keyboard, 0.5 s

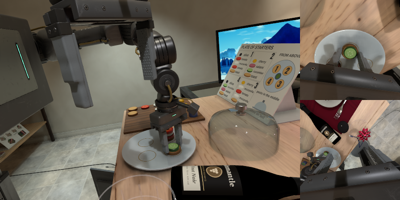R -44 44 236, 0 100 0, -61 0 -80, 110. L 23 316 508, 0 100 0, -79 0 -62, 49. Base. Camera 349, -5 30 95, 99 15 0

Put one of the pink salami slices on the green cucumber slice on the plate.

L> d1 r17 w5
